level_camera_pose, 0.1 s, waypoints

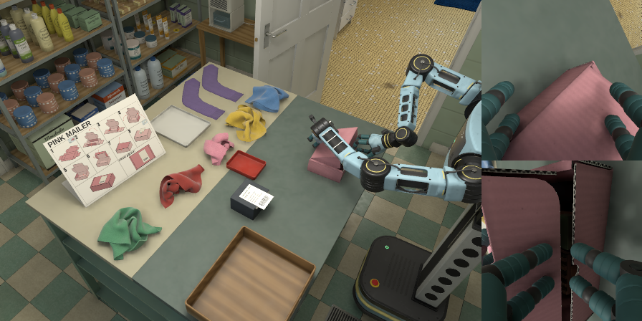R 511 1137 1143, -64 68 36, 59 74 -33, 16, tips 19 -16 129, 19 16 129, -19 16 129, -19 -15 129. L 380 1140 1223, 25 76 61, 82 -50 29, 90, tips 18 53 131, 19 -53 131, -19 -52 132, -19 53 131. Base. Camera 1233, 1 73 69, 100 -1 0
R628784536436568536559574467016t500500500i500500500m500500500r500500500 L595785556525576561582450529090t500500500i500500500m500500500r500500500 B500500500

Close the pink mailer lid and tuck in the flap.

R629790535438571535561571465032t500490503i500507502m500507502r500490503 L597786555522582553588460525090m500500499
